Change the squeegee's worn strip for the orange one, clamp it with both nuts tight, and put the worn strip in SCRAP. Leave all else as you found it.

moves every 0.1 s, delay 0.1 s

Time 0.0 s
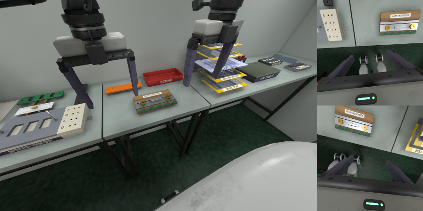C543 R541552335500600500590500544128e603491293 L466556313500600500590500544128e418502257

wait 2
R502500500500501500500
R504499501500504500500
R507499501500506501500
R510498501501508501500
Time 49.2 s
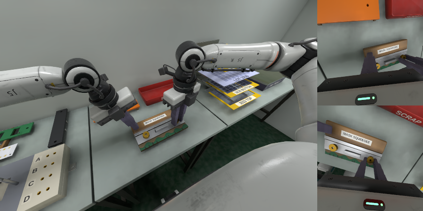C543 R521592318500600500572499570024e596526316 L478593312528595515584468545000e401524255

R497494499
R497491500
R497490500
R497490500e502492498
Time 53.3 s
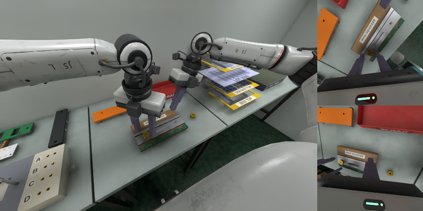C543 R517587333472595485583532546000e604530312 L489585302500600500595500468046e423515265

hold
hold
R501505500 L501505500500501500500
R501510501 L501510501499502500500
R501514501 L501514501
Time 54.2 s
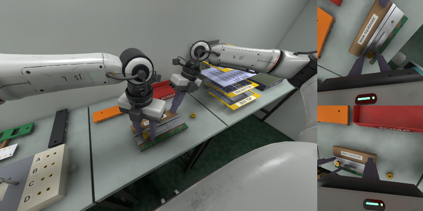C543 R517593334472595485583532546000e604532312 L489592302500600500594500466046e424519267

hold
hold
L500500501500500500460
L500500501500500500460
L500500501500500500460
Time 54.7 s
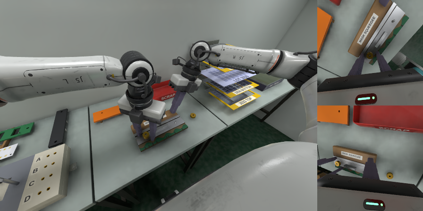C543 R517593334472595485583532546000e604532312 L489593302500600500594500466046e424519267

L500500501500500500462
hold
hold
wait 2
L500500500500493500500
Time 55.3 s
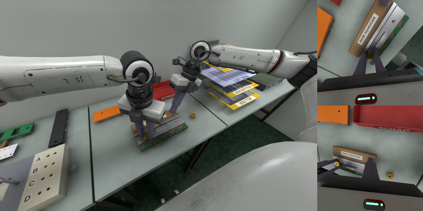C543 R517593334472595485583532546000e604532312 L489593302500600500594500466026e424519267

L500500500500484500500
L500500500500473500500
L500500500500463500500
L500500500500453500500
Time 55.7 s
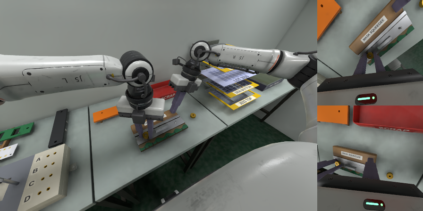C543 R517593334472595485583532546000e604532312 L489593302500600500600500504026e424517267

L500500500500446500500e503488497
L500500500500442500500
L500500500500442501500
L500500500500442501500
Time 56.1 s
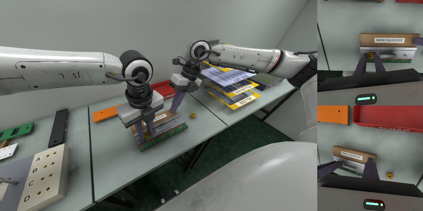C543 R517592334472595485583532546000e604532312 L489593302500600500572500570026e425514266

L500500500500442500500
L500500500500442500500e506485496
L500500500500442500500
L500500500500442500500
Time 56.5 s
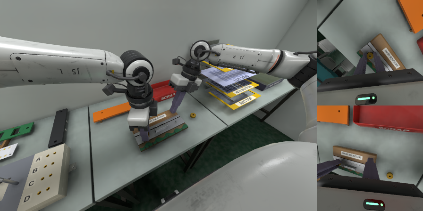C543 R517593334472595485583532546000e604532312 L489593302500600500482500598026e427507264

L500500500500442500500
L500500501500442500500e511484495
L500500501500443501500
L500500501500443501500
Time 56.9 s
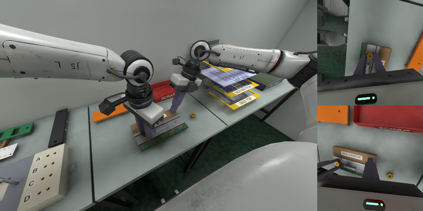C543 R517592334472595485583532546000e604532312 L489592302500600500413500550026e431500262

L500500500500442500500
L500500500500442501500
L500500500500442501500e517482492
L500500501500442501500
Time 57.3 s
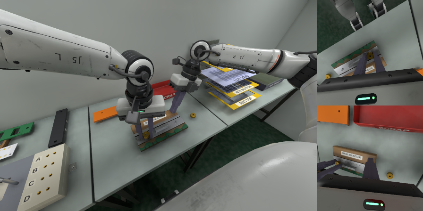C543 R517593334472595485583531546000e604532312 L489592302500600500406500465026e437494259

L500500501500442501500
L500500501500442501500e514490494
L500500501500442501500e507495497
L500500501500443500500e507496497
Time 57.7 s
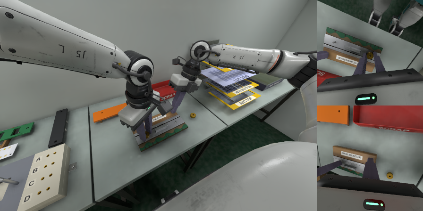C543 R517593334472595485583532546000e604532312 L489592302500600500457500410026e442489257

Re500498500 L500500501500446500511e509495496
L500500501500466500500
L500500501500488500500
hold
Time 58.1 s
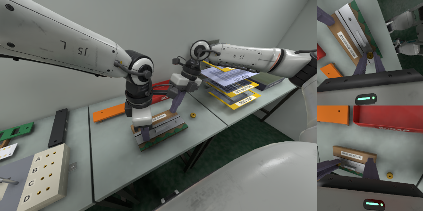C543 R517592334472595485583531546000e604531312 L489592302500600500517500402026e444487255

hold
L500501500
L500501500500504500500
L500501500499525500500
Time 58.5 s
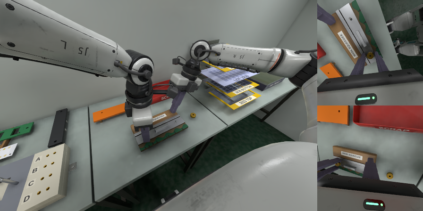C543 R517592334472595485583532546000e604531312 L489592302500600500516500401037e444487255

L500500500499547500500
L500500500500557500500
L500500501500558500500
L500501501500558500500
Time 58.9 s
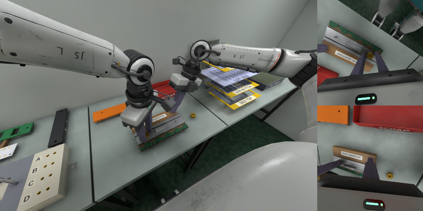C543 R517592334472595485583532546000e604531312 L489592302500600500441500419037e437493259

L500501501500559500500
L500500500500559500500
L500500500500559500500
L500501500499558500500
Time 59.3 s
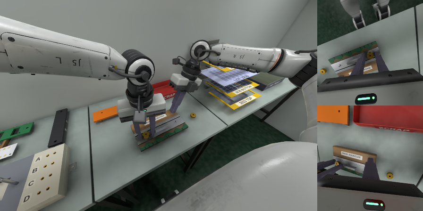C543 R517592334472595485583532546000e604531312 L489592302500600500400500494037e431501262

L500501500499558500500
L500500501500559499500
L500500501500559499500e492513504
L500501501500559500500
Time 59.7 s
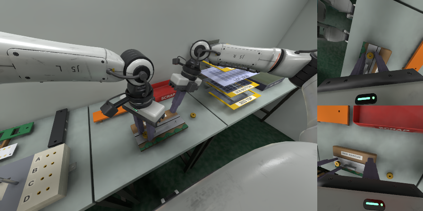C543 R517592334472595485583531546000e604531312 L489592302500600500432500574037e427508264

L500501500500559500500
L500501500499558500500
L500500500499558500500e497511503
L500500501500559500500
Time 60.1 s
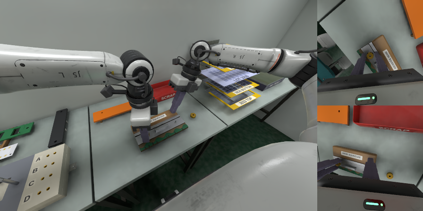C543 R517593334472595485583532546000e604531312 L489592302500600500514500599037e425513266

L500500501500559500500
L500501500499559500500
L500501501500558500500e498509502
L500501500500558500500
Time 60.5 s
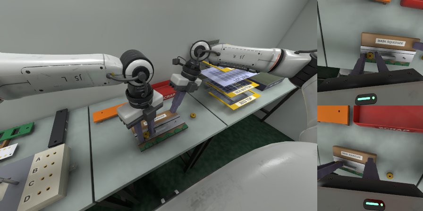C543 R517593334472595485583532546000e604531312 L489592302500600500586500552037e424518267

L500500500500559500500
L500500500499559500500
L500500501500559500500
L500501501500559500500e500505501
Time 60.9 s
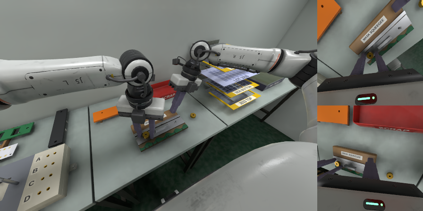C543 R517593334472595485583532546000e604531312 L489592302500600500594500466037e423522267

L500501501500555500483
L500501500500534500500
L500500500500512500500
hold
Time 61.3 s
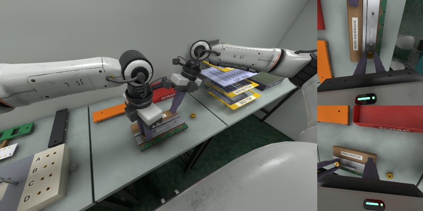C543 R517592334472595485583532546000e604531312 L489592302500600500565500424025e423524268

hold
hold
L500500500500475500500
L500500500500451500500
L500500500500442500500
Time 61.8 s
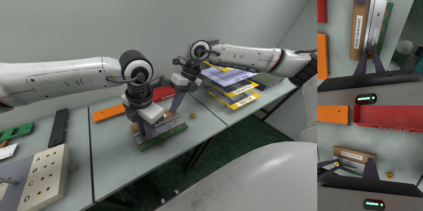C543 R517592334472595485583532546000e604531312 L489592302500600500581500442024e423523267

L500500500500441500500
L500500500500441500500e503490499
L500500500500441500500
L500500500500441500500
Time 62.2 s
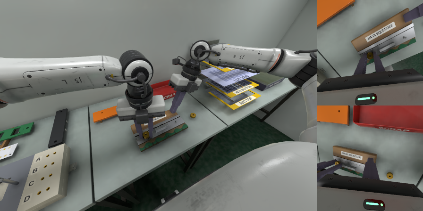C543 R517593334472595485583532546000e604531312 L489593302500600500597500526024e423520267

L500500500500441500500e504488498
L500500500500442500500
L500500500500442500500
L500500500500441500500
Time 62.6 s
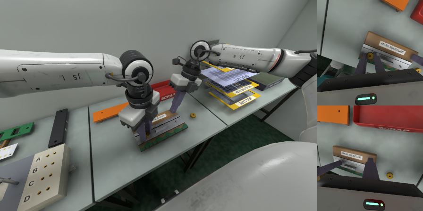C543 R517593334472595485583532546000e604531312 L489592302500600500541500591024e424515266

L500500500500441500500e505487497
L500500501500441500500
L500500501500441500500
L500500501500441500500
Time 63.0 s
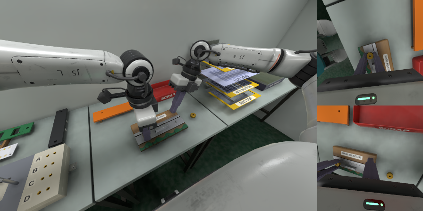C543 R517592334472595485583532546000e604531312 L489592302500600500455500589024e426510265

L500500501500441500500e508484496
L500500501500441500500
L500500501500441500500
L500500501500441500500
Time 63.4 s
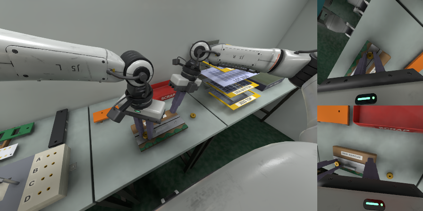C543 R517593334472595485583531546000e604531312 L489593302500600500402500522024e429504263

L500500501500442500500
L500500501500442500500e514483493
L500500501500441501500
L500500501500441501500
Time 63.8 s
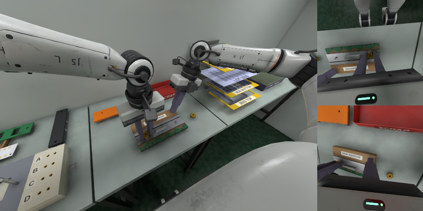C543 R517592334472595485583531546000e604531312 L489592302500600500429500430025e435495260

L500500501500441501500
L500500501500441501500
L500500501500445500513
L500500501500466500500
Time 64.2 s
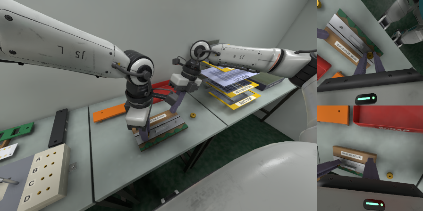C543 R517592334472595485583531546000e604531312 L489592302500600500498500400025e440490257

hold
hold
L500500500500500501500
hold
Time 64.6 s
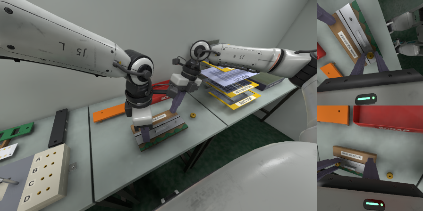C543 R517592334472595485583532546000e604531312 L489592302500600500518500402038e443488256

L500501500499504500500
L500501500499525500500
L500500501500547500500
L499500500500557500500
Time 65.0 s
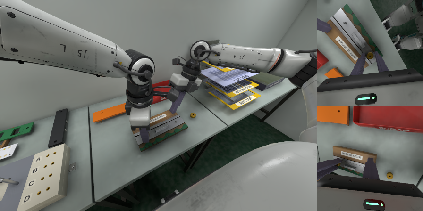C543 R517592334472595485583532546000e604531312 L489592302500600500492500400038e442490257

L499501500500558500500
L500501501500558500500
L500500501500559500500
L500500501499559500500
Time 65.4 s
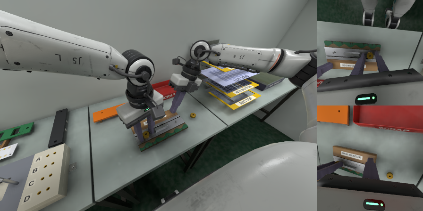C543 R517592334472595485583532546000e604531312 L489592302500600500412500452038e433498261

L500501500499559500500
L500501500500558499500e491513505
L500501500500558499500
L500500501500559500500
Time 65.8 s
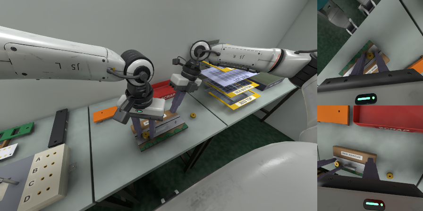C543 R517593334472595485583532546000e604531312 L489592302500600500407500537038e428505263

L500500501500559500500
L500500500500559500500
L500501500499559500500
L500501501499558500500e497511503
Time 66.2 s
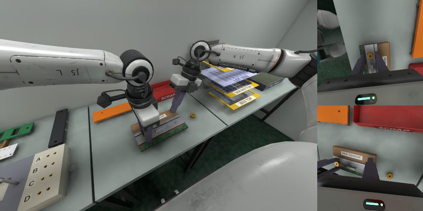C543 R517593334472595485583531546000e604531312 L489592302500600500471500596038e425512265

L500500501500558500500
L500500500500559500500
L500501500500559500500
L500501501499559500500
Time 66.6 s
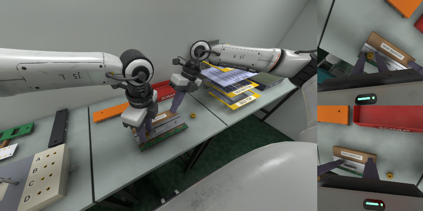C543 R517593334472595485583532546000e604531312 L489592302500600500546500589038e424515266

L500500501499559500500
L501500501500558500500e498507501
L500501500500558500500
L500501500500559500500
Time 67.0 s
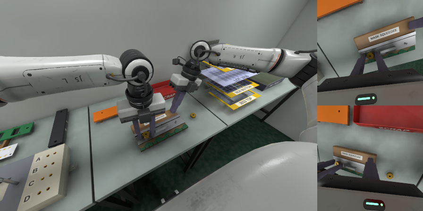C543 R517593334472595485583532546000e604531312 L489592302500600500599500510038e423520267

L500501501500559500500
L500500500500559500500
L500500500500555500483
L500501500499534500500
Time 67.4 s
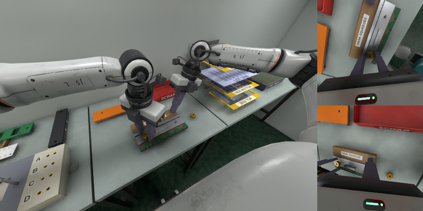C543 R517593334472595485583532546000e604531312 L489592302500600500572500431038e422524268

L500500501500512500500
hold
hold
hold
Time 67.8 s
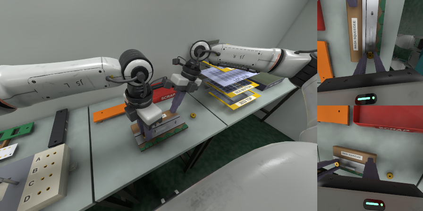C543 R517593334472595485583532546000e604531312 L489592302500600500564500423026e422525268

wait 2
L500501501500475500500e501493499
L500501501500451500500
L500501501500442500500
L500501501500441500500
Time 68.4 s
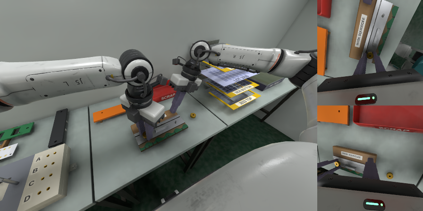C543 R517593334472595485583531546000e604531312 L489592302500600500587500451026e423522267

L500501501500441500500
L500501501500441500500
L500501501500441500500e503489498
L500501501500441500500
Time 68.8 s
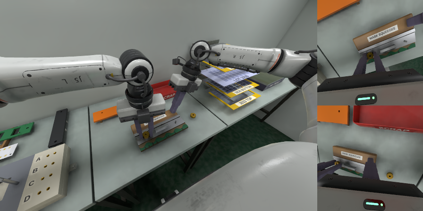C543 R517593334472595485583531546000e604531312 L489592302500600500588500547026e424518267

L500501501500441500500
L500501501500442500500
L500501501500442500500
L500501501500441500500e505486497
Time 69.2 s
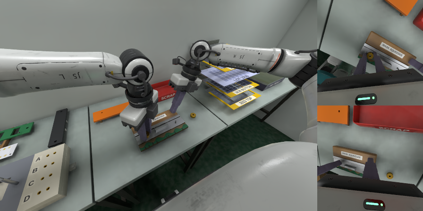C543 R517592334472595485583531546000e604531312 L489592302500600500531500595026e424515266

L500501501500441500500
L500501501500441500500
L500501501500441501500
L500501501500441501500
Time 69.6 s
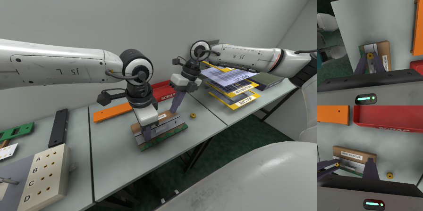C543 R517593334472595485583531546000e604531312 L489592302500600500437500577026e427508264

L500501501500441500500e508484495
L500501501500441500500
L500501501500441500500
L500501501500442501500
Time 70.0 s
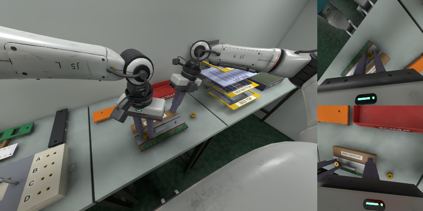C543 R517593334472595485583531546000e604531312 L489592302500600499400500500026e430501262

L500501501500442501500
L500501501501441501500
L500501500501441501500
L500501500500441500500
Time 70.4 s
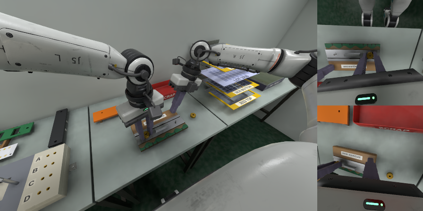C543 R517593334472595485583531546000e604531312 L489592302500600500429500430026e434496260

L500501501500441500500e518483491
L500501501500446500511
L500500501500466501500
L500500501500488500500
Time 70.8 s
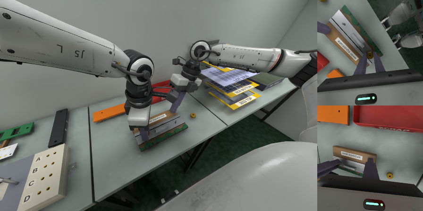C543 R517593334472595485583532546000e604531312 L489592302500600500507500400025e441489256

hold
hold
hold
L500500500500504500500
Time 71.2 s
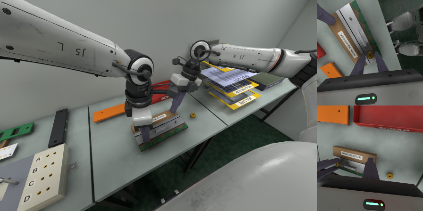C543 R517593334472595485583532546000e604531312 L489592302500600500518500402037e442489256

L500500500500525500500
L500501501499547500500
L500501501499557500500
L500500501500558500500
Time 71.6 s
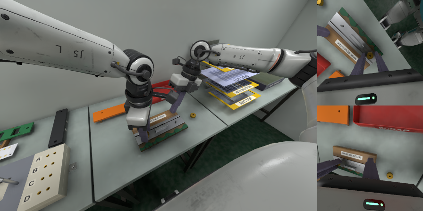C543 R517593334472595485583531546000e604531312 L489592302500600500481500402037e439492258

L500501500500558500500
L500501500500559500500
L500500500500559500500
L500500500500558500500
